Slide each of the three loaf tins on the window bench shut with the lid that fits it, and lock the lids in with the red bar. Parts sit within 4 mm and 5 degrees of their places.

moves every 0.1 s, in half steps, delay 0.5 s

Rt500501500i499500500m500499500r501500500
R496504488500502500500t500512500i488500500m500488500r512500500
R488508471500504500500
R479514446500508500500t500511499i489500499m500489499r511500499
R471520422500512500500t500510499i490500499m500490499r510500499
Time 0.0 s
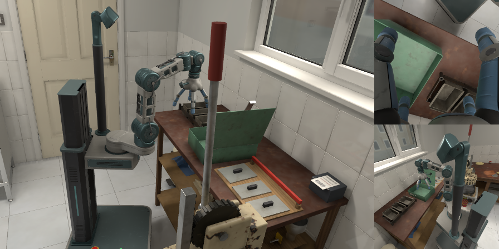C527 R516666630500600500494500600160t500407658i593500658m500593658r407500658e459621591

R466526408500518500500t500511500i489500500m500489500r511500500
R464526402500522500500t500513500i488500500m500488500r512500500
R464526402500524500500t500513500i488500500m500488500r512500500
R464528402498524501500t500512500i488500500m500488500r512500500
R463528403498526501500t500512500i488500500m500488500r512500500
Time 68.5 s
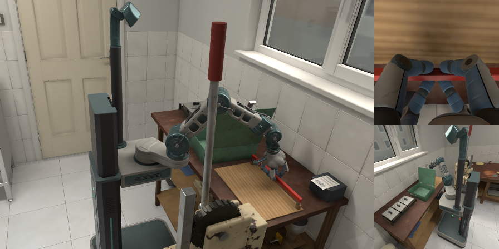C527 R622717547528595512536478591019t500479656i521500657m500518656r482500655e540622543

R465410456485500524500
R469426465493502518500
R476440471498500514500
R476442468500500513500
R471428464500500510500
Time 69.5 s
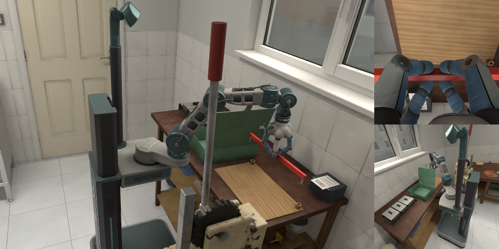C527 R608674529503600500538499592019t500480656i521500657m500517656r482500655e536619543

R457416472489500466500
R459420478489502466500
R456416485489502466500
R452408496490500470500
R449406515494500482500
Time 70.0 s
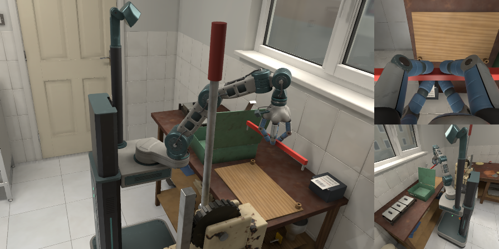C527 R598649517512599498538498592019t500480656i521500657m500517656r482500655e531617539

R454414539500500493500i472499483m501474484r521499488
R463434570503498498500
R464454592506498498500i472499483m501474484r521499488
R466472605509498498500i472499483m501474484r521499488
R467482609510498500500i471499483m501474484r521499488
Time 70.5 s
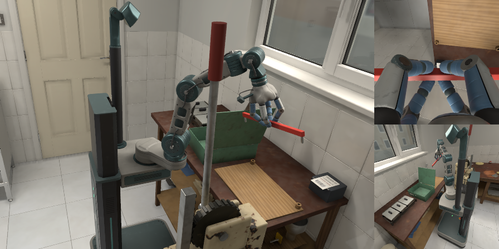C527 R588628513538592489538495593019t500480656i521500657m500517656r482500655e508610541

R466492608511498502500i471499483m501474484r521499488
R461496609513498500500i471499483m501474484r521499488
R458498608513496500500i472499483m502474484r521499488
R457500607513496500500i471499482m502474484r521499488
R457502607512496503500i471499482m502474484r521499488
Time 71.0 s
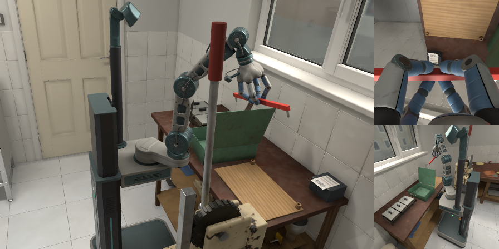C527 R577613534543590493536490593019t500480656i521500657m500517656r482500655e505609549

R457504607514496505500i471499482m502474484r521499488
R454506606515496504500i471499482m502474484r521499488
R455508603515496504500i471499482m502474484r521499488
R453508605516496505500i471499482m502474484r521498488
R453510605515496506500i471499482m502474484r521498488
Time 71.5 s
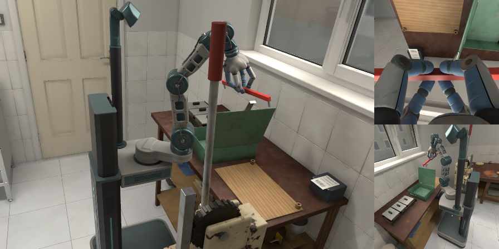C527 R566612562543590503534480592019t500480656i521500657m500517656r482500655e495610559

R453512605516496508500i471498482m502474484r521498488
R455514603514496509500i471498482m502474484r521498488
R455516603514496509500i471498482m502474484r521498488
R458520604513496510500i471498482m502474484r521498488
R458526604513496510500i471498482m502474484r521498488
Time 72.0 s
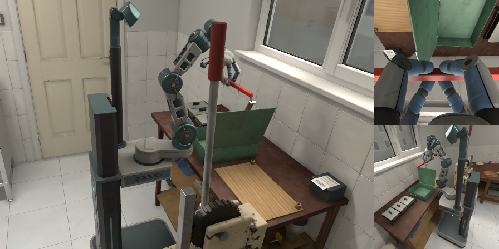C527 R556614586541590514533471590019t500480656i521500657m500517656r482500655e487612567

R459530603513496510500i471498482m502474484r520498488
R461536601511496512500i471498482m502474484r520498489
R462540600510496513500i471498482m502474484r520498489
R464546599504496515500i471498482m502474484r520498489
R466550598495496516500i471498482m502474484r520498489
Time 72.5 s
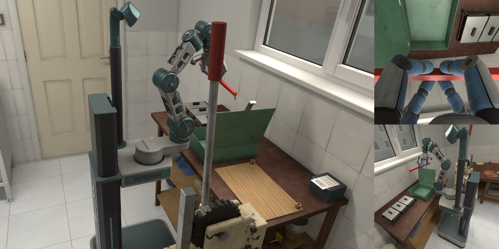C527 R543619616533590527532462587019t500480656i521500657m500517656r482500655e482614573

R470556597487498520500i471498482m502474484r520498489
R474562596481498522500i471498482m502474484r520498489
R476568592476500521500i471498482m502474484r520498489
R479572588472500519500i471498482m502474484r520498489
R481578584470500517500i471498482m502474484r520498489
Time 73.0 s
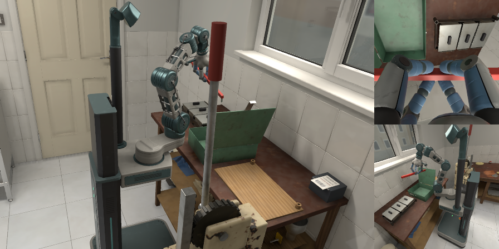C527 R533629642523592533534461585019t500480656i520500657m500517656r482500655e480614577

R484582579471498514500i471498482m502474484r520498489
R488584574480500510500i471498482m502474484r520498489
R487586572491500504500i471498481m502474484r520498489
R487588570i471498481m502474484r520498489
R486588568503500498500i471498481m502474484r520498489
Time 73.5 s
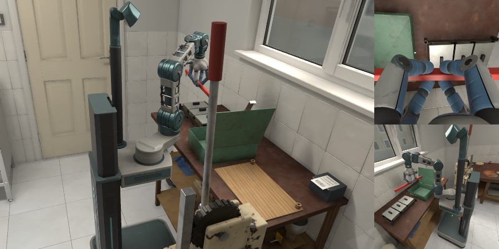C527 R526647665506599513539486591019t500480656i520500657m500517656r482500655e486610598

R486588568508500491500i471498481m502474484r520498489
R486586565512500486500i471498481m502474484r520498489
R488582561510500477500i471498481m502474484r520498489
R491580554508500471500i471498481m502474484r520498489
R492574543506498475500i471498481m502474484r520498489
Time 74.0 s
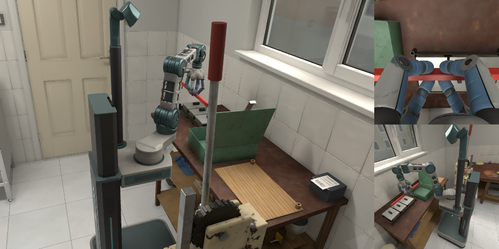C527 R522667682500600499539501592019t500480656i520500657m500517656r482500655e491611618

R498566531i471498481m502474484r520498489
R503552518504500495500i470498481m502474484r520498489
R504536509i471498481m503474484r520498489
R501516502i470498481m503474484r520498489
Ri471498481m503474484r519498489
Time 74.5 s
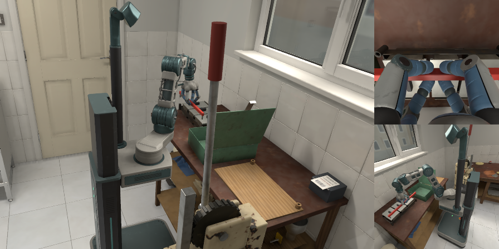C527 R519692700516599506538488592019t500480656i520500656m500517656r482500655e487613629

R502498499i471498482m503474484r519498490
Rt501517491i471498482m503474484r519498490
Ri471498481m503474484r519498489
R503500500498500504500i470498481m503474484r519498489
R504504502496500511500i470498481m503474484r519498489
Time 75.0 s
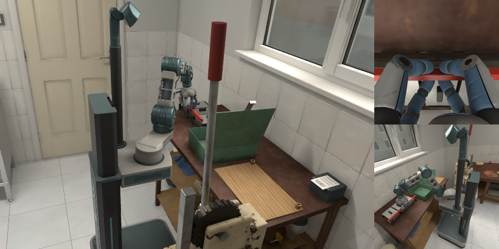C527 R519703704520598508537485592019t500480656i520500656m500517656r482500655e486615634

R507508502495500516500i471498482m503474484r519498490
R506508501496500515500i471498482m503474484r519498490
R503508498i471498481m503474484r519498490
R502506499i470498481m503474484r519498490
R499508498i470498481m503474484r519498490
R500508500i470498481m503474484r519497490
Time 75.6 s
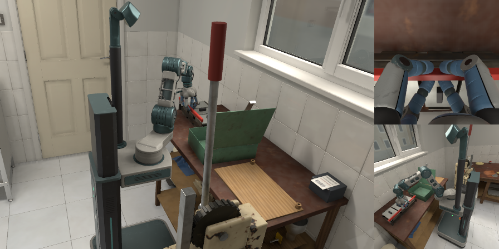C527 R520703704517598507538488592019t500480656i520500656m500517656r482500655e488616636

R500508500i470498481m503474484r519497490
R500508500i470498481m503474484r519497489
R499508498i470498481m503474484r519497490
Ri470498481m503474484r519497490
R499500498i470498481m503474484r519497490
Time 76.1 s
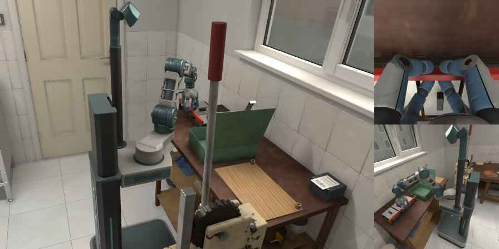C527 R520706704510599505539492592019t500480656i520500656m500517656r482500655e491617637

Ri470498481m503474484r519497490
Ri470498481m503474484r519497490
Ri470498481m503474484r519497490
R500500500t500511495i479498489m502482491r513498494
R500502500t500503499i495500498m500496498r503500499
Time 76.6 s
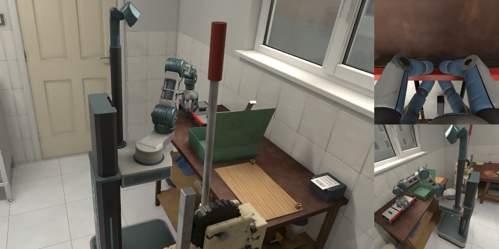C527 R521708704510599505539491592019t500480656i520500656m500518656r482500656e491617638

Rt500498500i502500500m500502500r498500500
Rt500497500i503500500m500504500r496500500
R500494500t500493500i506500500m500509500r493500500
R500478500t500482500i518500499m500522500r480500500
R496458498t500484501i516500500r482500501
R484434492t500490501m500513501r487500501
R468422487i504500501m500504501
R449426478
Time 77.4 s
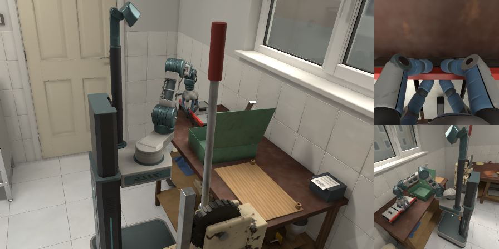C527 R520709704510599505539491592024t500477656i523500657m500520656r479500656e491617638

R439440475
R440452477
R453464480
R468476487e475494486
R480486490
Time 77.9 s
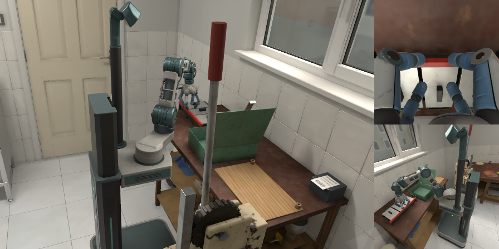C527 R517696703510599505538491592060t500461657i539500657m500540657r461500657e488615633

R489492496
hold
hold
hold
hold
